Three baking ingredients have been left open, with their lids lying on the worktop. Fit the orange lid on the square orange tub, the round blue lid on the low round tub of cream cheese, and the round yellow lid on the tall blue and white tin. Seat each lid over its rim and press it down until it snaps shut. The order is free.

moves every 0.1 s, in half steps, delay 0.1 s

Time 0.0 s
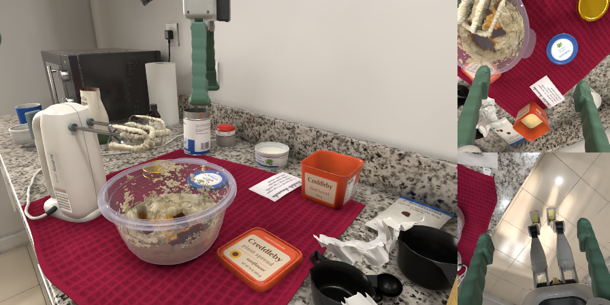C522 R470504258500600500492500400124e438409190 L487529381500600500508500600124e420429401

hold
L505506496500502500500
L511514486501508502500
L521526470504514503500
L533538453504520503500
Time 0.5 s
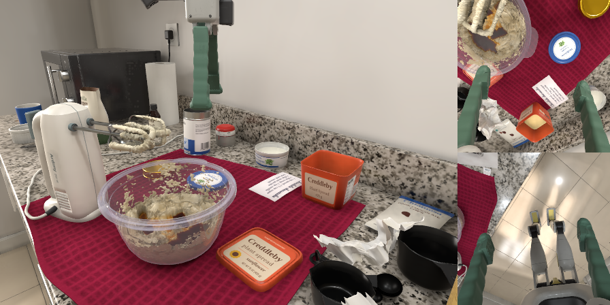C522 R470504258500600500492500400124e438409190 L489531379499600501512499599124e422429400

L540548439504522503500
L542550429502522504500
L542548425502520504500
L543546422501518502500e573524452
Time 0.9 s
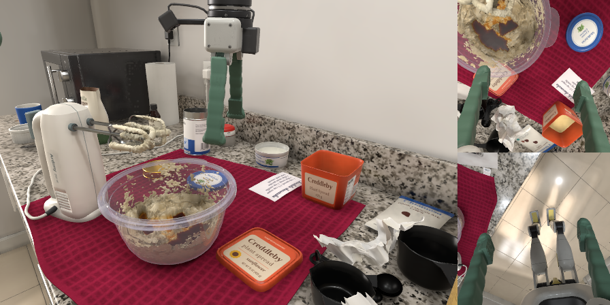C522 R470504258500600500492500400124e438409190 L497541365496600504528497596124e437429390

L540548421501518502500e571548464
L539552424501518502500e570564467
L533562434502524504500e566570466
L524572444503534505500e563570459
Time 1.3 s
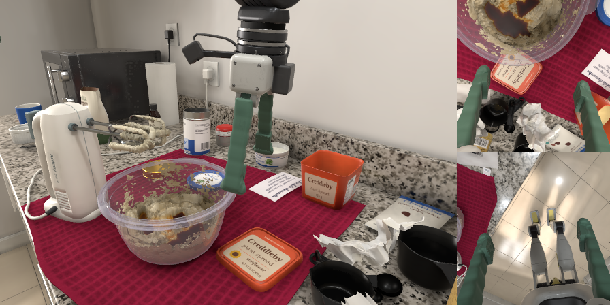C522 R470504258500600500492500400124e438409190 L506553348494600506542497591124e454438379

L514580460502542508500e554566459
L502584477502544510500e544558462
L498570492503538507500e531542472
L496548497503528505500e520536486
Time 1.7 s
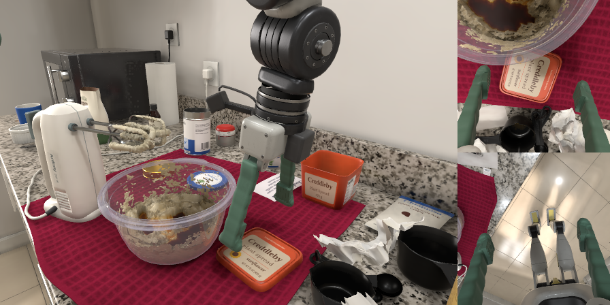C522 R470504258500600500492500400124e438409190 L508570340489599511568499573124e467453370

L496526500499516503500
hold
hold
L500500500
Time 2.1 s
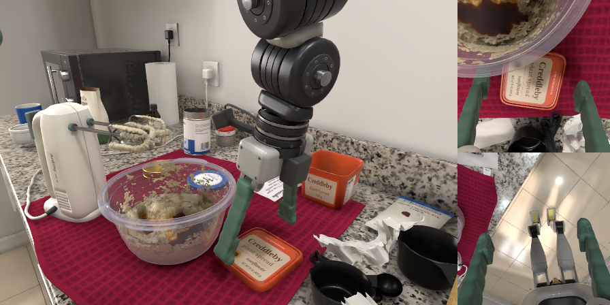C522 R470504258500600500492500400124e438409190 L508575340488599512575501566124e469458368

L500502500502500499489
L500506500
L500512500
L500518500e507518501
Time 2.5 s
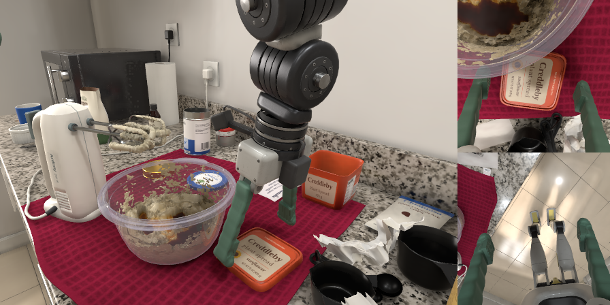C522 R470504258500600500492500400124e438409190 L508576340489598513575500566121e469458368

L499522498e505522502
L500522500500498500500e506520499
L500522500e504520500
L500514500e504512500
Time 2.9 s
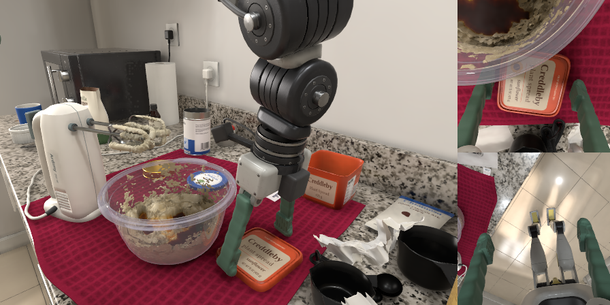C522 R470504258500600500492500400124e438409190 L508580340488598513575500567113e470462368

Le503506501
hold
hold
L500500500500500500460
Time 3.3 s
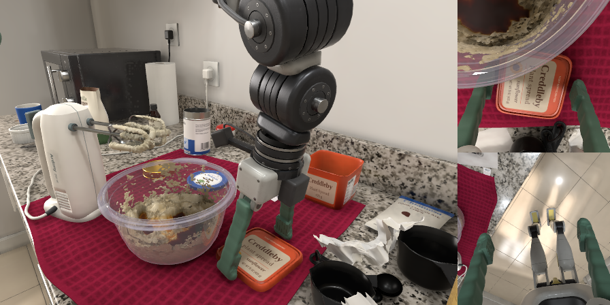C522 R470504258500600500492500400124e438409190 L508582340489598513574500567113e470463368

L500500500500500500460
L500500500500500500460
L500500500500500500460
L500500500500500500490
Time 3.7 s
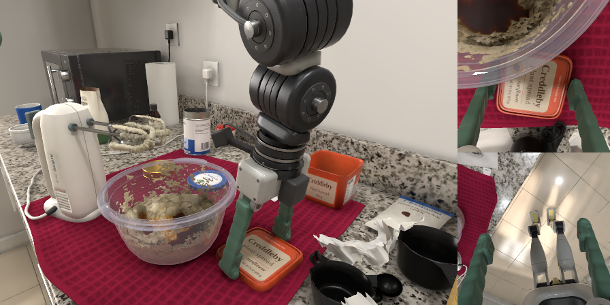C522 R470504258500600500492500400124e438409190 L508582340489598513575500567105e470463368

L500500500500500500490
L500500500500500500490
hold
L501496502
L501480511
L501470517
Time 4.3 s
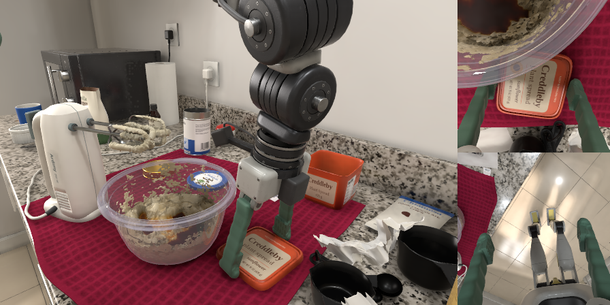C522 R470504258500600500492500400124e438409190 L508581340489598513575500567104e470463368

L499480512
L499494503
hold
L502500499
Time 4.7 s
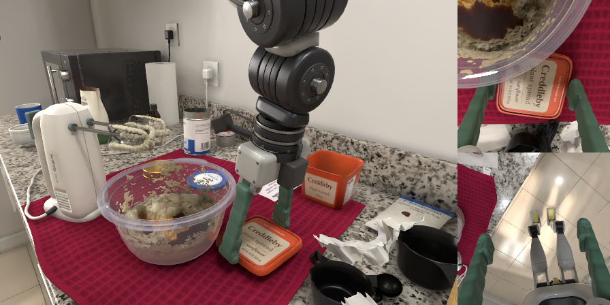C522 R470504258500600500492500400124e438409190 L508577342489598513574500567104e469460370

L502498504
L509492514500502500500
L519484526500506500500
L534470544500510500500
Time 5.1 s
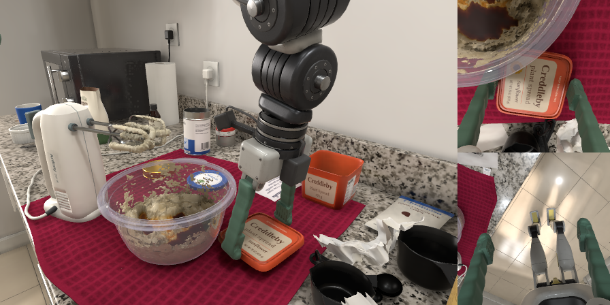C522 R470504258500600500492500400124e438409190 L509576344489598513575500566104e469460370

L546458560502514499500
L546452573502520499500
L539448577502526499500
L518448571502532499500
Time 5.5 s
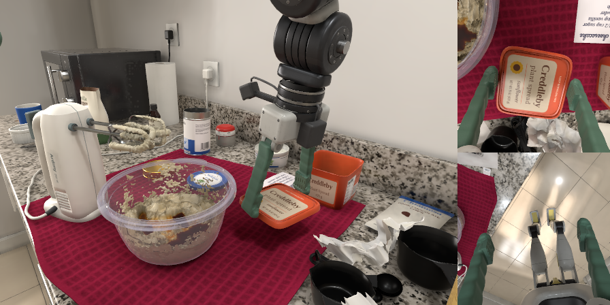C522 R470504258500600500492500400124e438409190 L518567358491598515583500555104e467455371

L499454563502534499500e470472534
L483460552500536500500
L476462547501536502500
L477462544502536499500
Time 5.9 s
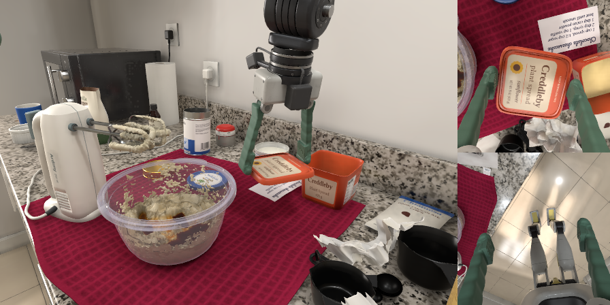C522 R470504258500600500492500400124e438409190 L518557371495598517595499531104e460448378

L476464542500536500500
L476466542501536502500
L478468542501536502500
L485474538500536500500
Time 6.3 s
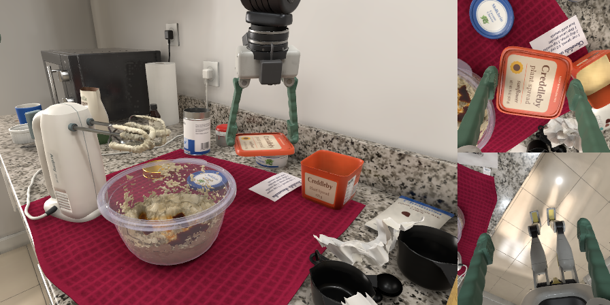C522 R470504258500600500492500400124e438409190 L512549381500598518600499503104e450442386

L493480532500536500500
L504488527501536502500
L511496523501536502500
L518504518502536499500
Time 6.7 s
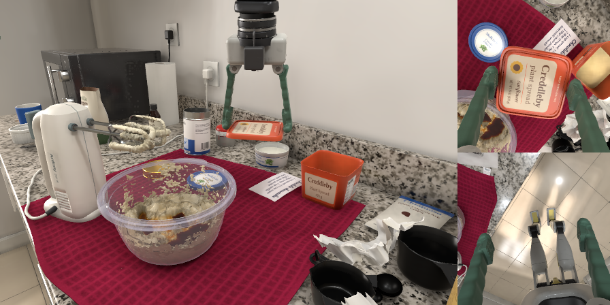C522 R470504258500600500492500400124e438409190 L511545388504598517597500475104e443439391

L521506517501536497500
L521506517499536498500
L519506517500536500500
L519506517502534499500
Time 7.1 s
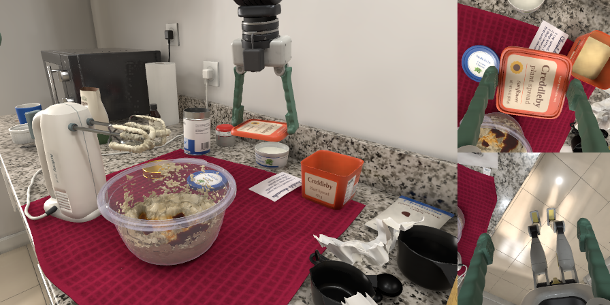C522 R470504258500600500492500400124e438409190 L516546392509598515586500449104e442440392

L519504513500530500500e499510507
L513504509500522500500e499510507
L507504506499514498500e497502504
L504502503499508498500e496498502
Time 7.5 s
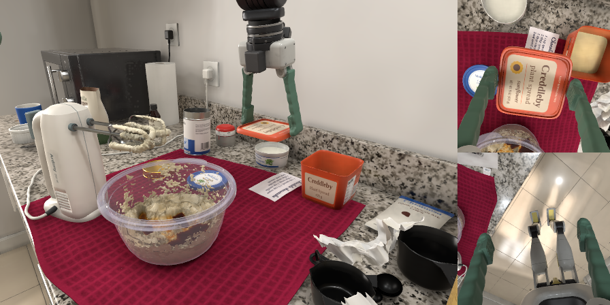C522 R470504258500600500492500400124e438409190 L519548394512598513574500433104e443441393

Le496498502
L500498500
hold
L502502499
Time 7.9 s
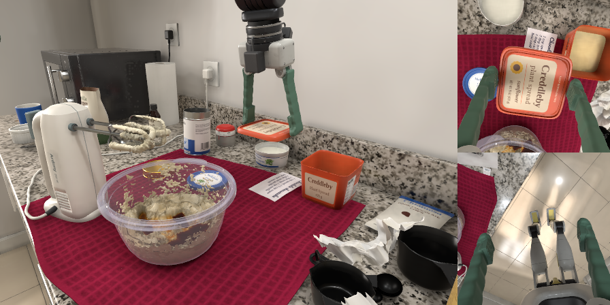C522 R470504258500600500492500400124e438409190 L520547394513598512572499431104e442441393

L514506496
L529510491501500497500
L551516482503498496500
L571522477504498494500
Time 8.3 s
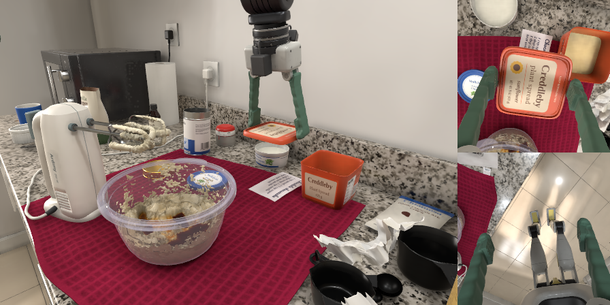C522 R470504258500600500492500400124e438409190 L524549393514598513573499431104e445441391

L585528475503500492500
L586528477503500492500
L578524478503498492500
L564520481503498492500
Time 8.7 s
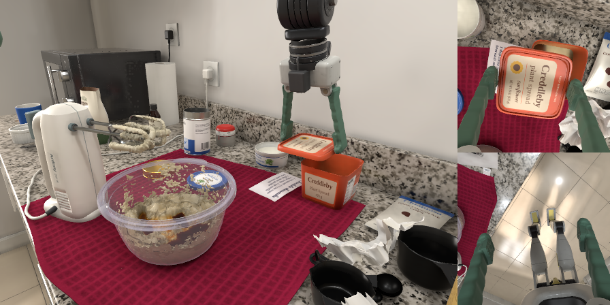C522 R470504258500600500492500400124e438409190 L542555388517597515573497432104e458447380

L540516490
L519516498500500496500
L507518501
L503516501
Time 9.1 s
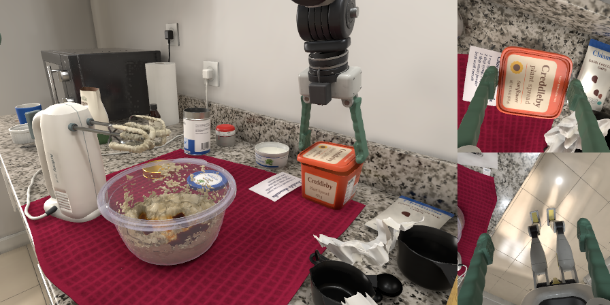C522 R470504258500600500492500400124e438409190 L550559385521597516573495432104e465452373

L507510501
L513502500501500502500e513516490
L513504500502502508500e524540480
L504512500502500513500e528558476
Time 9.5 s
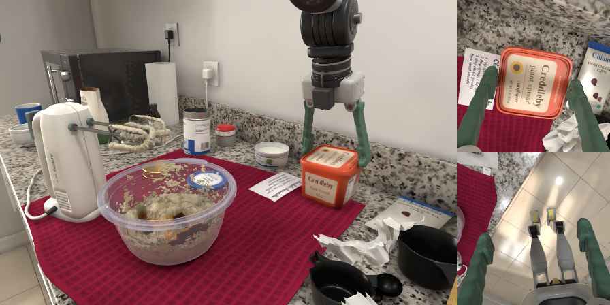C522 R470504258500600500492500400124e438409190 L552561386520597516573496432104e466455372

L496514500500498509500
L494508501
hold
hold
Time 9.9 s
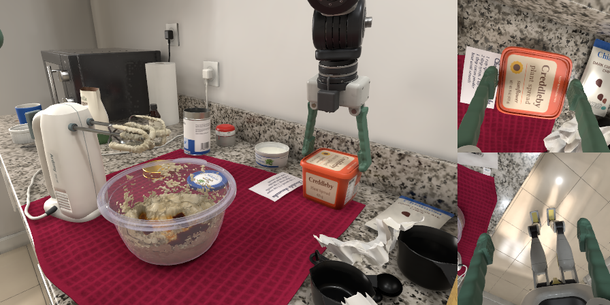C522 R470504258500600500492500400124e438409190 L551562385515598516574500432104e469463369

hold
hold
L501510502
L501518502
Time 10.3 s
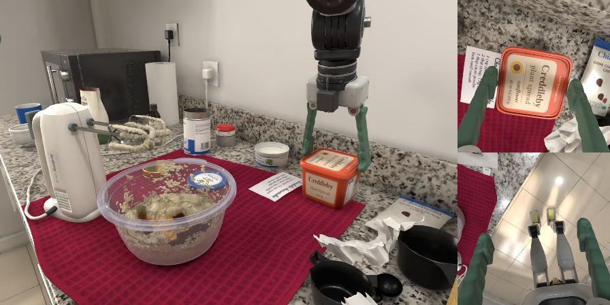C522 R470504258500600500492500400124e438409190 L551563385515598516574500432104e469463370

L499524503
L499532503
hold
L499528503
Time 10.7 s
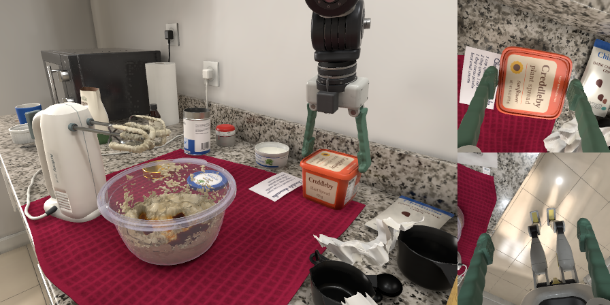C522 R469504258501600500492500400124e438409190 L552563385515598516574499432105e470464369

L499514503
L496500502
L498492501501500502500
L498486501
